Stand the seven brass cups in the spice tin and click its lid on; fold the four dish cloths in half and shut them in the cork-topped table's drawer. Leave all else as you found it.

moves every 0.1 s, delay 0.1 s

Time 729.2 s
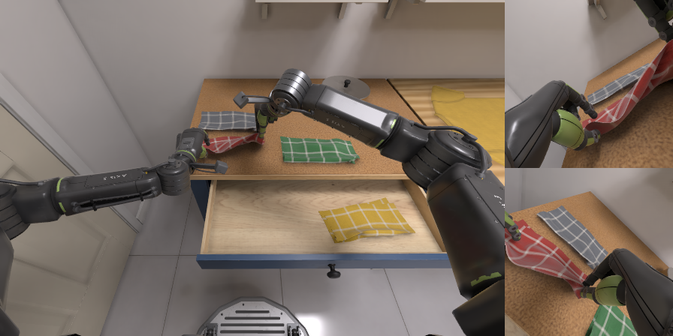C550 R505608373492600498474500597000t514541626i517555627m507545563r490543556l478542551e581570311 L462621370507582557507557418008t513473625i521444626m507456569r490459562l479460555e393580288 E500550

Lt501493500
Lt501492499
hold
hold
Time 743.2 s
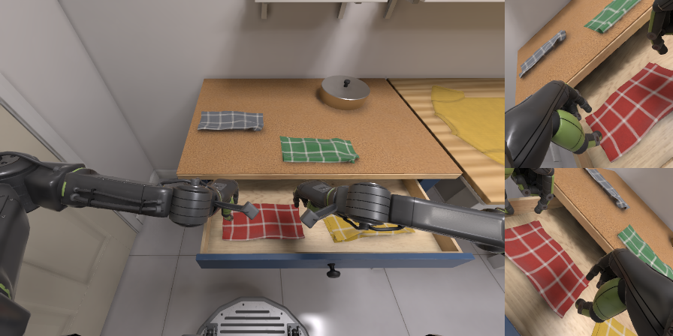C550 R534632320492600497462500593022t515521624i515572625m506543574r490541566l479540559e620580276 L486632322509600499481500402021t515478624i515428625m507457574r490460566l479461560e401572298 E500550

L500499499
R500497501 L499497501
R496486512500502500500 L495486511500499500500
R493473524500505500500 L491474522
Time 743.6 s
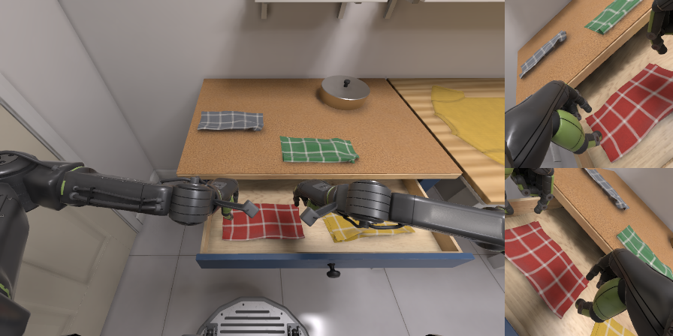C550 R533630322492600497463500593022t515521624i515572625m506543574r490541566l479540559e619580278 L485630324509600499482500402021t515478624i515428625m507457574r490460566l479461560e400570298 E500550

R490466531500506500500 L489467528500499500500e492473499
R490465534500506500500 L488466530500499501500
R489466536500506500500 L488466533500499500500
R488470537500506500500 L486470535500498500500
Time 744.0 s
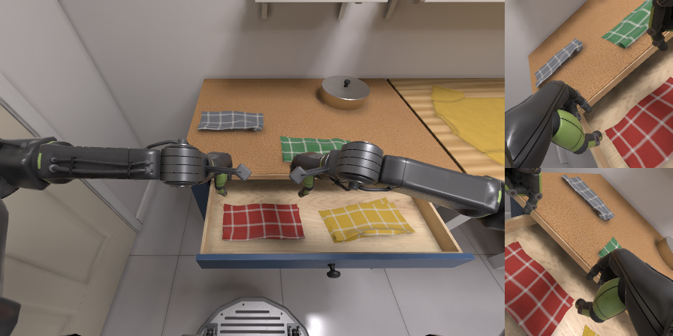C550 R530617335492600497471500596022t515521624i515572625m506543574r490541566l479540559e615577286 L481618335508600499483500401021t515478624i515428625m507457574r490460566l479461560e398562298 E500550

R486478540501505500500 L485478538
R485485544501505500500 L484485541501499500500e498491499
R485493546501504500500 L483493544e501495501
R484498546501503500500 L482498545501499500500e504499503
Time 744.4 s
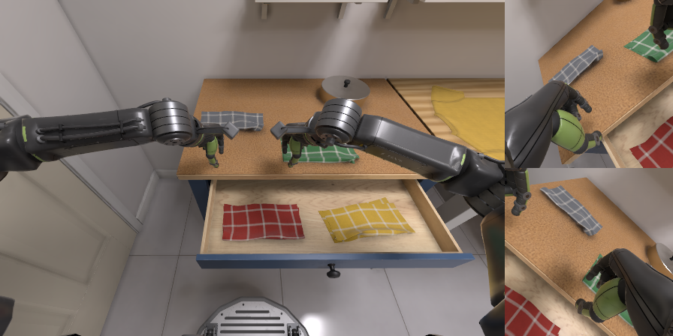C550 R523609355491600498478500598022t515521624i515572625m506543574r490541566l479540559e601574300 L474610354509600499485500401021t515478624i515428625m507457574r490460566l479461560e396556297 E500550

R484501546502502500500 L483501545501499500500e505501504
R484502546502503500500 L483501545502499500500e508501506
R484502546502503500500 L482501545e511503508
R484501545502503500500 L483500545502499500500e514502510
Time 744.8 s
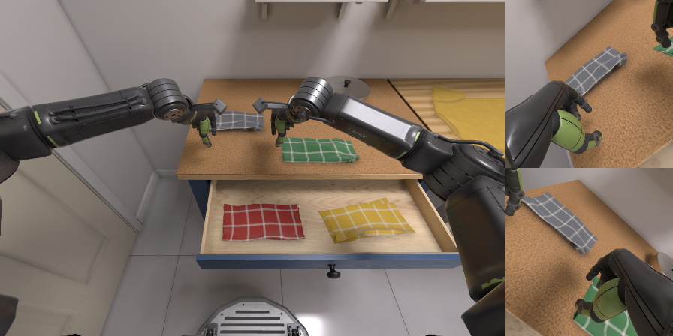C550 R516610373491600499482499598022t515521624i515572625m506543574r490541566l479540559e590573306 L467611371509600500486501401021t515478624i515428625m507457574r490460566l479461560e399556298 E500550

R484502545502503500500e460493516 L483501545
R484501545e456491514 L484500544501499500500
R486499541502502500500 L485499540
R489503535502503500500 L487502534501499500500
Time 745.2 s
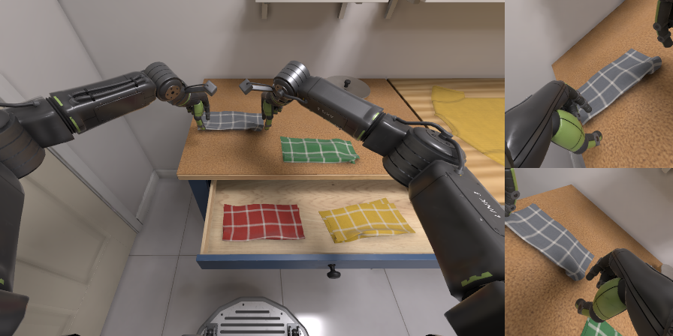C550 R508611394491600500485498599022t515521624i515572625m506543574r490541566l479540559e568569313 L458612393509600501487502401021t515478624i515428625m507457574r490460566l479461560e408557304 E500550

R491501529 L490500527502499500500
R493500523502501500500 L492499521
R496499516502501500500 L494499515501499500500
R498499510 L497499510
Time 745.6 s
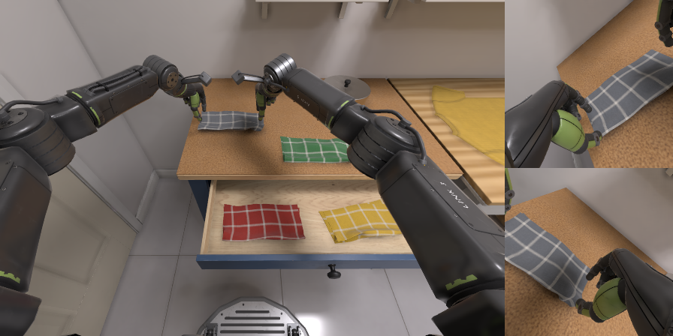C551 R504611405491600502488497599022t515521624i515572625m506543574r490541566l479540559e554566315 L454612403509600502488503401021t515478624i515428625m507457574r490460566l479461560e416559308 E500550

L499499504
R500500500
hold
hold
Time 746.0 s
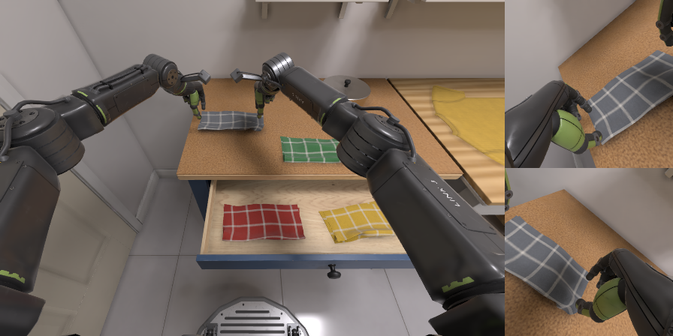C550 R504612406491600503488496599022t515521624i515572625m506543574r490541566l479540559e551565315 L454612404509600502488503401021t515478624i515428625m507457574r490460566l479461560e417559308 E500550

hold
hold
R502498497 L501498499
R503498497 L502498499
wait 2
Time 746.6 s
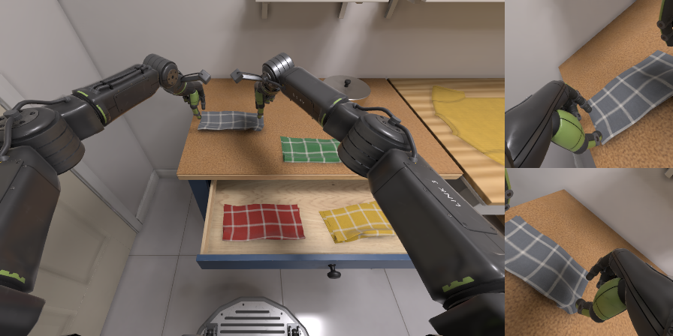C551 R504612406491600503488496599022t515521624i515572625m506543574r490541566l479540559e552565315 L454612404509600502488503401021t515478624i515428625m507457574r490460566l479461560e418559308 E500550

L501498498
hold
Lt498516500i505508501
hold
Li504508501
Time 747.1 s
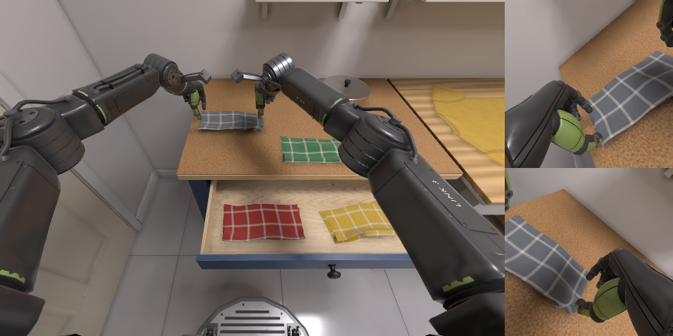C551 R504612406491600503488496599022t515521624i515572625m506543574r490541566l479540559e552565315 L454612404509600502488503401029t513489625i519434626m507457574r490460566l479461560e418559308 E500550

Li502510499
Li501509499
hold
hold
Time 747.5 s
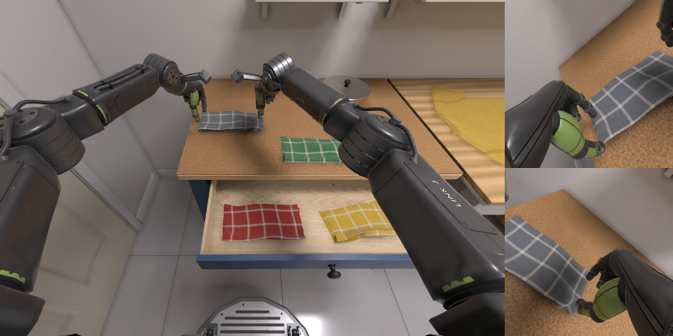C551 R504612406491600503488496599022t515521624i515572625m506543574r490541566l479540559e552565315 L454612404509600502488503401029t513494624i521443626m507457574r490460566l479461560e418559308 E500550

hold
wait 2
Rt497484500i505492501
hold
Rt498487500i505492501
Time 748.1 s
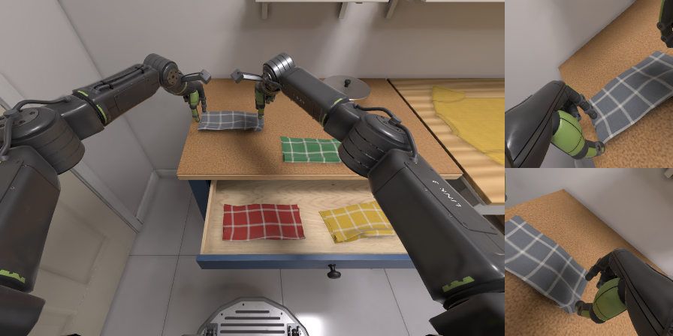C551 R504612406491600503488496599030t513511624i519567626m506543574r490541566l479540559e552565315 L454612404509600502488503401028t513494624i521444625m507457574r490460566l479461560e418559308 E500550

Ri502491500
Ri501491499
hold
hold
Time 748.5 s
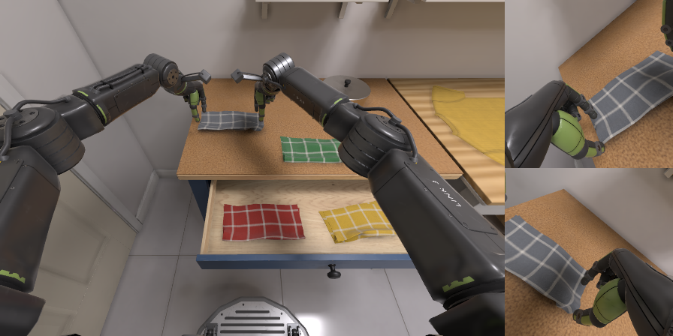C551 R504612406491600503488496599029t513506624i521557626m506543574r490541566l479540559e552565315 L454612404509600502488503401028t513494624i521444625m507457574r490460566l479461560e418559308 E500550

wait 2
R500504497499501500500 L501503498
R500509496499502500500 L501509498
R499513496499502500500 L501514498
R499514497499502500500 L501515499499500500500
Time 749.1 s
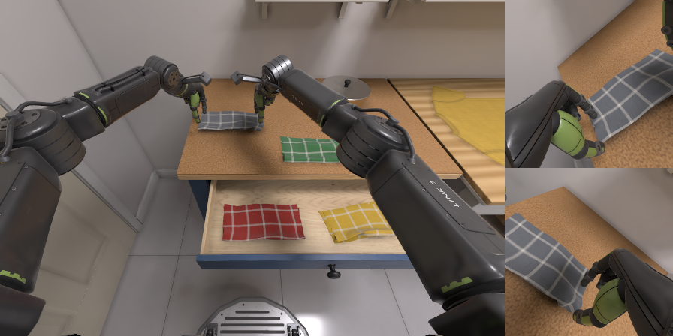C550 R504614406491600502490497599029t513506624i521556625m506543574r490541566l479540559e551567315 L454615404509600502488503401028t513494624i521445625m507457574r490460566l479461560e418561308 E500550

R499515497 L501515498
R500514497499501500500 L501513498
R501510497 L501510498
R501507498 L502508499
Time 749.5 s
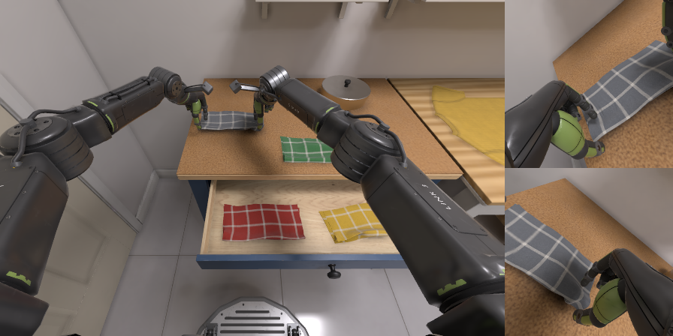C551 R503621405491600500491499600029t513506624i521556625m506543574r490541566l479540559e549569314 L454621404509600501488502401028t513494624i521445625m507457574r490460566l479461560e419564308 E500550

R501506498e495499500 L501506499
R501506498e497497499 L501506498
R502505498 L500505498
R501504498 L500505498
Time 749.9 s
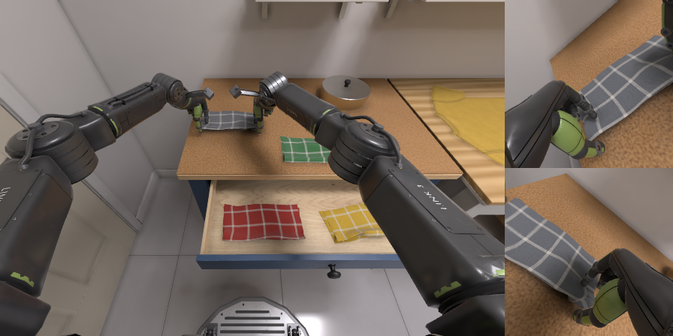C551 R504624405491600500492499600029t513506624i521556625m506543574r490541566l479540559e548569314 L454625404509600501488502401028t513494624i521445625m507457574r490460566l479461560e420566309 E500550

R501503498 L501502499
R501500498 L501500499
hold
hold
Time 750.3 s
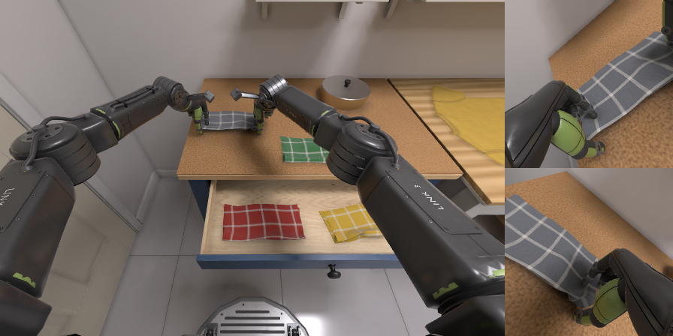C551 R503626405491600500492499600029t513506624i521556625m506543574r490541566l479540559e547569314 L454626404509600501488502401028t513494624i521445625m507457574r490460566l479461560e420567309 E500550

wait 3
R501499498 L501499498
hold
hold
R501499497
hold
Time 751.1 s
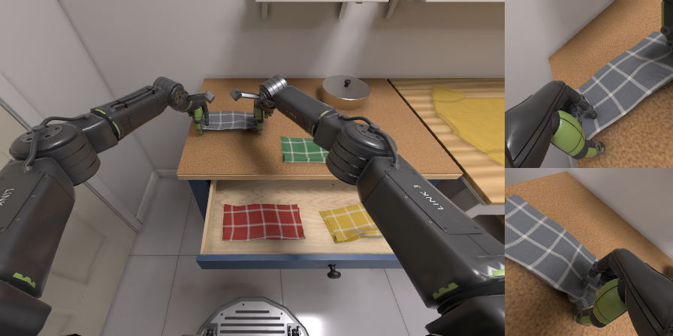C551 R503626405491600500492499600029t513506624i521556625m506543574r490541566l479540559e547569314 L454627404509600501488502401028t513494624i521445625m507457574r490460566l479461560e420567309 E500550

hold
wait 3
R501499498 L501499499
hold
L501499498
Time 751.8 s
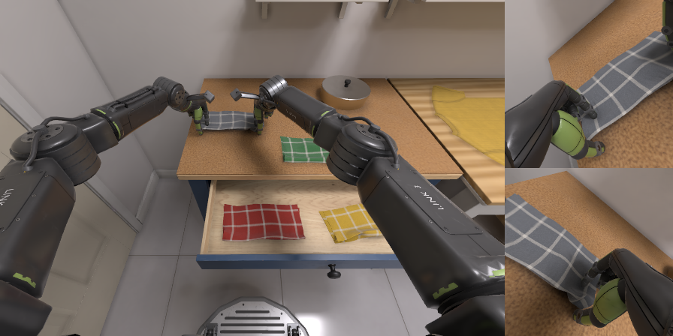C550 R504626405491600500492499600029t513506624i521556625m506543574r490541566l479540559e547569314 L454627404509600501488502401028t513494624i521445625m507457574r490460566l479461560e420567309 E500550

R501499498 L501499498
hold
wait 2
R501500497 L501499499
hold
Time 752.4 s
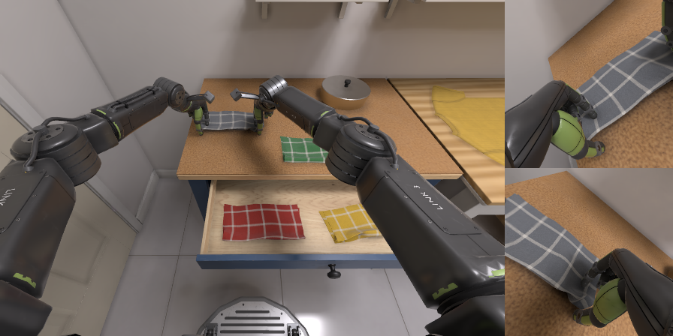C550 R503626405491600500492499600029t513506624i521556625m506543574r490541566l479540559e547569314 L454627404509600501488502401028t513494624i521445625m507457574r490460566l479461560e421567309 E500550

L501499498
hold
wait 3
R501500498
Lt500502500
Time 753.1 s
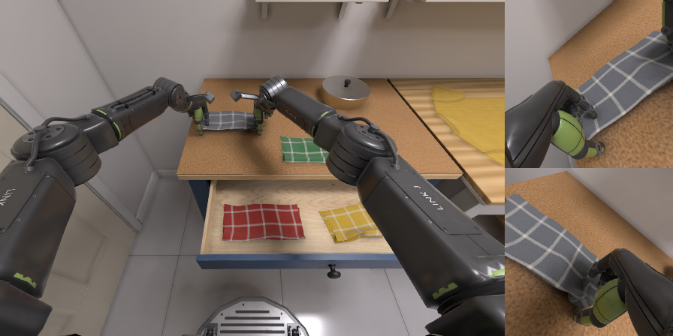C550 R503626405491600500492499600029t513506624i521556625m506543574r490541566l479540559e547569314 L454627404509600501488502401028t513494624i521445625m507457574r490460566l479461560e420567309 E500550

Lt500503500
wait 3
Lt502490500
Lt503481500
hold
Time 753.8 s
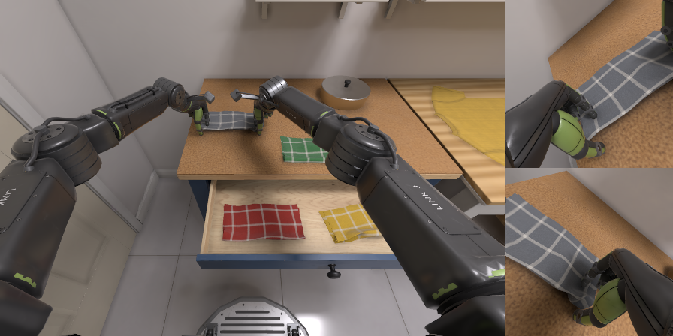C550 R503626405491600500492499600029t513506624i521556625m506543574r490541566l479540559e547569314 L454627404509600501488502401027t513493624i521445625m507457574r490460566l479461560e421567309 E500550

Lt502487500
hold
hold
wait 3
Rt503519500
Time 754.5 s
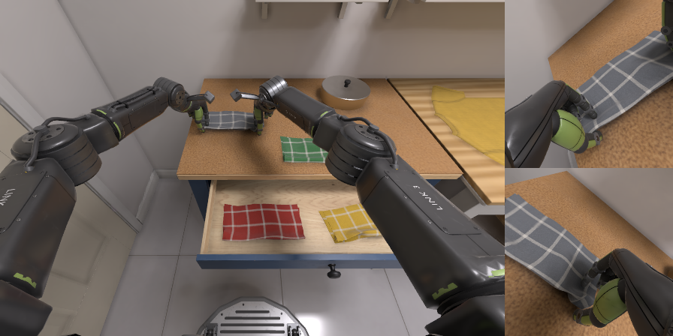C550 R503626405491600500492499600029t513506624i521556625m506543574r490541566l479540559e547569314 L454627404509600501488502401013t515479625i521445625m507457574r490460566l479461560e421567309 E500550

Rt503524501
Rt503524501
Rt502522499
Rt502524497
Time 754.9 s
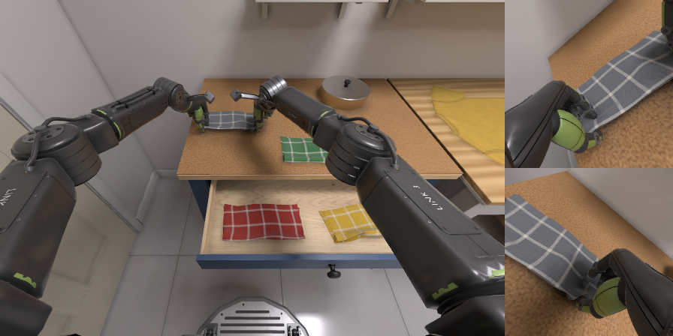C550 R503626405491600500492499600009t515526626i521556625m506543574r490541566l479540559e547569314 L454627404509600501488502401012t515478625i521445625m507457574r490460566l479461560e421567309 E500550

R501501499t503528493
Rt502513496
Rt501502499
Rt500497500 Lt500497500
Rt500497500
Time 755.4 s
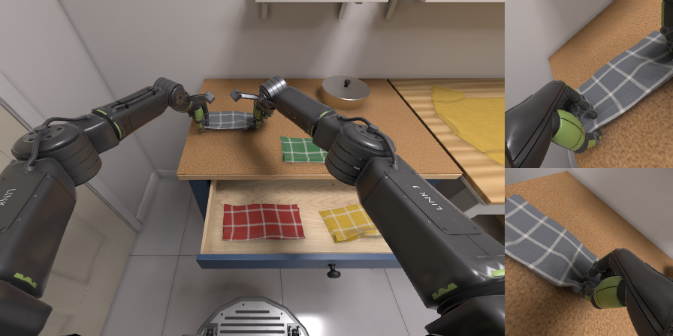C550 R503626406491600500492499600000t516541624i521557626m506543574r490541566l479540559e546569314 L454627404509600501488502401012t515478625i521445625m507457574r490460566l479461560e421567309 E500550

Rt500497500
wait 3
Lt501491500
Lt501482499
hold
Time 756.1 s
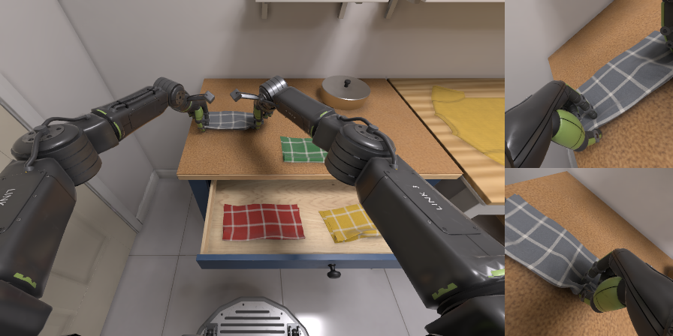C550 R503626406491600500492499600000t516537624i521556625m506543574r490541566l479540559e546569314 L454627404509600501488502401005t516471625i521444626m507457574r490460566l479461560e421567309 E500550

hold
Lt501495500
hold
hold
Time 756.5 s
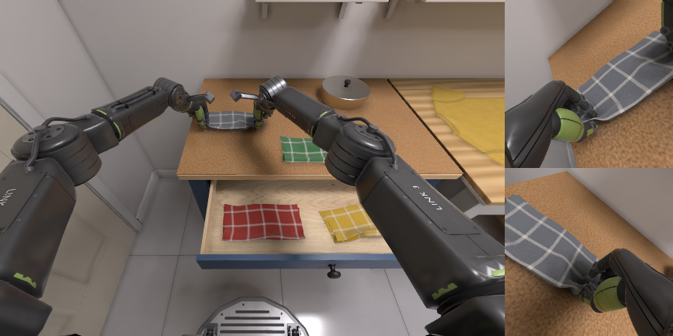C550 R503626406491600500492499600000t516537624i521556625m506543574r490541566l479540559e546569314 L454627404509600501488502401000t517460625i521444626m507457574r490460566l479461560e421567309 E500550

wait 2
Rt499505500i495498500 Lt498494500i495504500
hold
Ri496497500 Lt499493499i497506499
Rt500507500i499495500 Lt501492498i500506498
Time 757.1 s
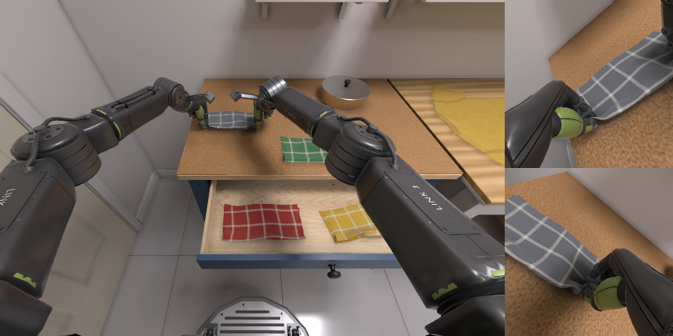C550 R503626406491600500491499600000t514539625i517556626m506543574r490541566l479540559e546569314 L454627404509600502488503401000t514459626i516443627m506457574r490460566l479461560e421567309 E500550

Lt502488497i502510497m500500499r500500499l500500499
Rt501506498 Lt502484495i502515495m500500497r500500497l500500497
Rt502513496i502489496m500500499r500500499l500500499 Lt502483494i502517494l501500497
Rt503518494i503484494m500500497r500500497l500500497 Lm500500497r500500497
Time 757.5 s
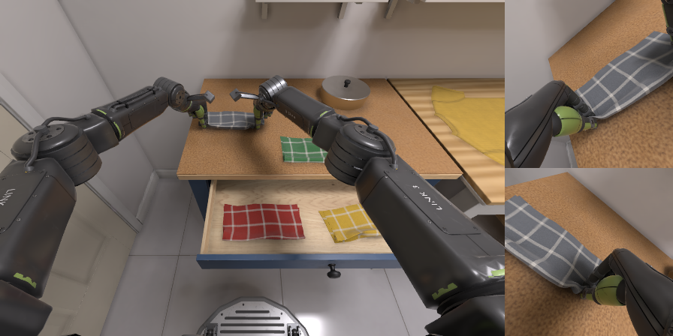C550 R503626406491600500491499600000t513539626i516555627m506543574r490541566l479540559e546569314 L454627405509600502488503401000t514457626i516443627m506456573r490460565l479461558e421567309 E500550

Rt503520494i503483494l501500497 Lm500500497r500500497l501499497
Rm500500497r500500497 Lm500500497
Rm500500497r500500497l501501498 Lm500500497r500500497
Rm500500497l500500498 Lm500500497r500500497l500500498
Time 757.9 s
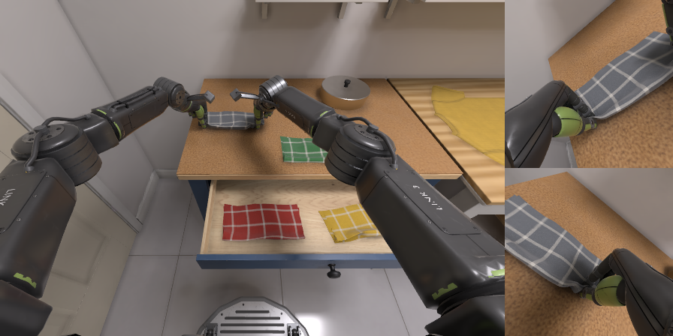C550 R503626406491600500491499600000t514540626i517555627m507543571r490541563l479540556e546569314 L454627405509600502488503401000t514457626i516443627m506456569r490460561l479460555e421567309 E500550

Rm500500497r500500497l500500498 Lm500500497l500500498
R502501498m500500497r500500497l500500498 Lm500500497r500499498l500500498
R502500498m500500497l500501498 L500498498m500500497r500499498l500499498
R502498498m500500497r500501497l500501498 L500497498m500500497
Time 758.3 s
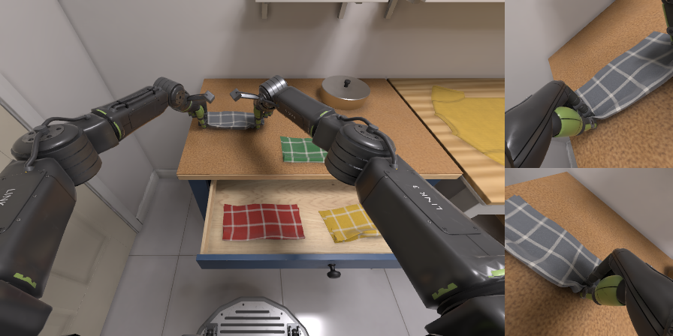C550 R503626406491600500491499600000t514540626i517555627m507543567r490540559l479540554e546569314 L454627405509600502488503401000t514457626i516443627m507456565r490460558l479460552e420567309 E500550

R502496498m500500497l500501498 L500495499m500499498r499499499
R502494498m500501498 L500493499l500499500
R502492498r500501499l500501499 L501492499r499498499
R501491498m500501499 L501491498
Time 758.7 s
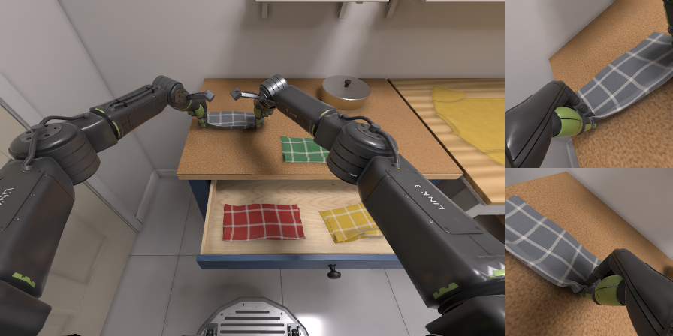C551 R504625405491600500492499600000t514540626i517555627m507544564r490541557l478541551e548568314 L454625404509600501488502401000t514458626i516443627m507455563r490459557l478459551e420566308 E500550

R501491498m500501499r499501499 L501491498
R500490498r499501499 L500490499
R501489499 L501489500
R501488499 L501488500
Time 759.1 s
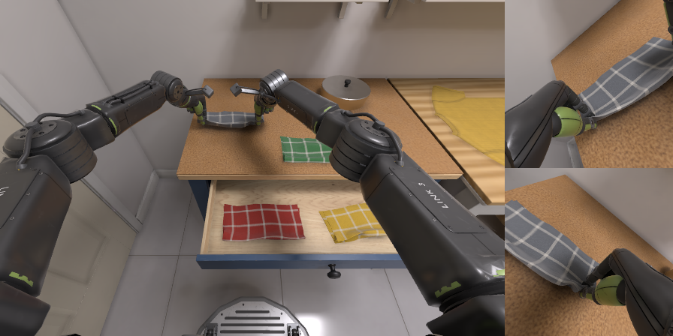C551 R503621405491600500492499600000t514540626i517555627m507545563r490542556l478542551e548567314 L454622404509600501488502401000t514458626i516443627m507455563r490457556l478458551e420564309 E500550

R501488499 L501488500
R501488499 L501488500
R501489500 L501489500
R501491499 L501491500
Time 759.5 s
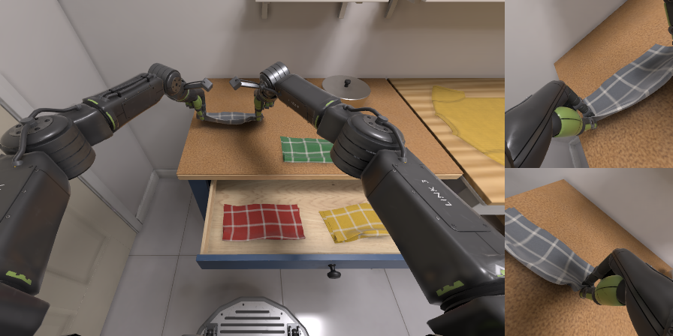C551 R504617406491600500492499600000t514540626i517555627m507545563r490543556l478542551e547564315 L454617405509600501488502401000t514458626i516443627m507455563r490457556l478458551e420562309 E500550

hold
hold
R501499498
hold
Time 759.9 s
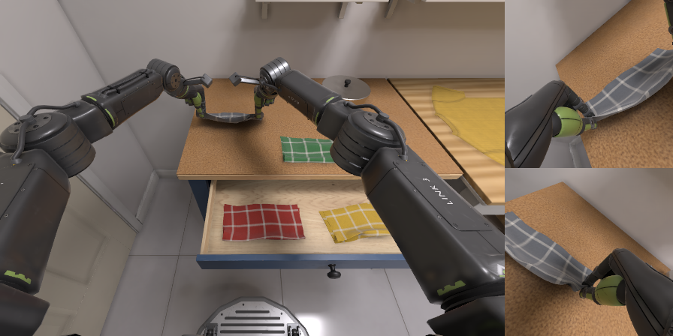C551 R504616406491600500492499600000t514540626i517555627m507545563r490543556l478542551e548564315 L454616405509600501488502401000t514458626i516443627m507455563r490457556l478458551e420562309 E500550

hold
hold
R501494498 L500494498
R501490498 L500490498
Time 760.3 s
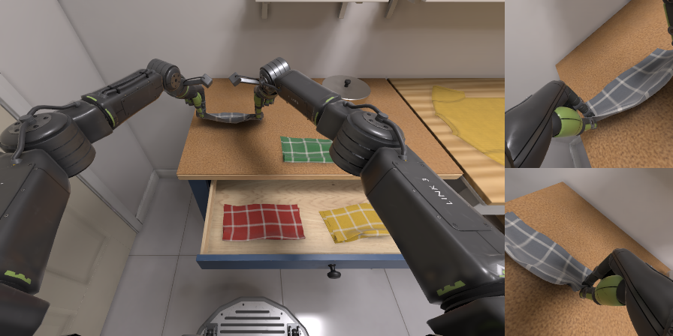C551 R503615406491600500492499600000t514540626i517555627m507545563r490543556l478542551e547563315 L454615405509600501488502401000t514458626i516443627m507455563r490457556l478458551e420562309 E500550

R501486497500499500500 L500486498500501500500
R502484497 L501484498
R502483497500499500500 L501483498e503490503
R502483497 L500483498500501501500
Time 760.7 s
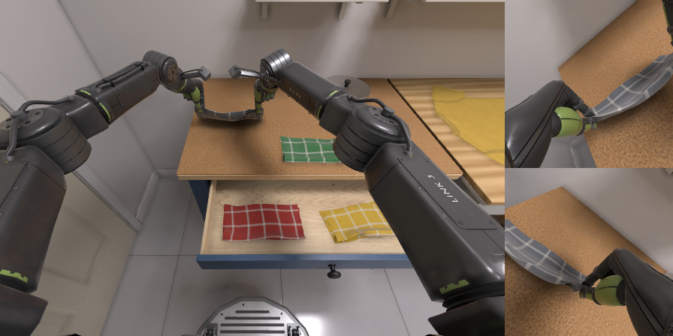C551 R504609406492600500490499600000t514540626i517555627m507545563r490543556l478542551e549561315 L454609405509600501487502401000t514458626i516443627m507455563r490457556l478458551e419559309 E500550

R502483496500499500500 L500482497
R501482495 L501482495499501500500
R502481492500499500500 L501481493
R501480490500498501500 L502480491499501500500
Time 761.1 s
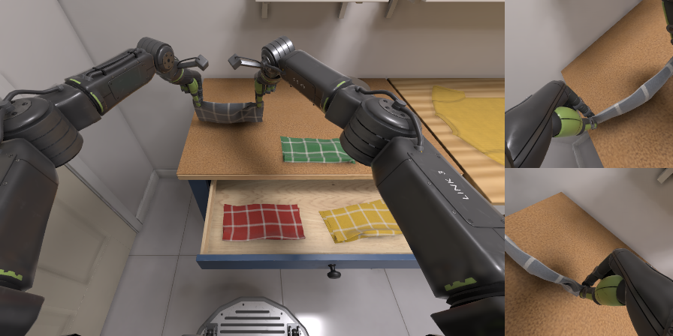C551 R504603405492600500489499599000t514540626i517555627m507545563r490543556l478542551e550558315 L454603404509600500486501401000t514458626i516443627m507455563r490457556l478458551e419556309 E500550

R502480488499498501500 L502480488
R502481485499498500500e516490500 L502482485499501500500
R503485482500498500500 L502486482
R504490478500498500500 L503489479
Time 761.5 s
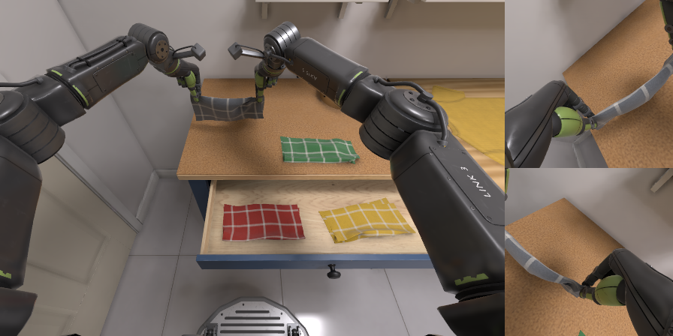C550 R505595399491600499486500599000t514540626i517555627m507545563r490543556l478542551e561554316 L455595398509600499485500401000t514458626i516443627m507455563r490457556l478458551e413551306 E500550

R505495473 L505495473
R506498469500498500500 L506497469
R506499467 L506499467e481495489
R505500466499498500500 L505499466
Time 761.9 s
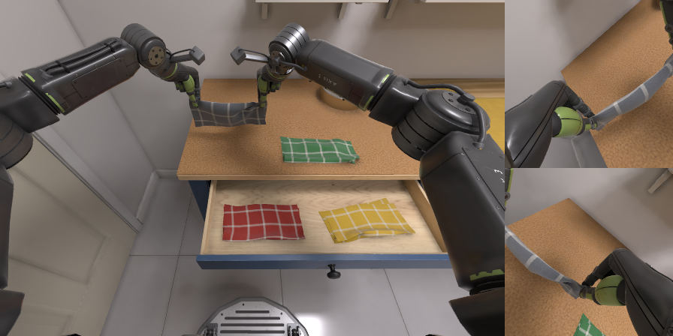C550 R507594387492600500484499599000t514540626i517555627m507545563r490543556l478542551e574555314 L457594387509600499485500401000t514458626i516443627m507455563r490457556l478458551e403550301 E500550

R505499466499498500500 L505499465
R505499467499498500500 L505499466
R505499469499498500500 L506499470
R505500473 L505499473
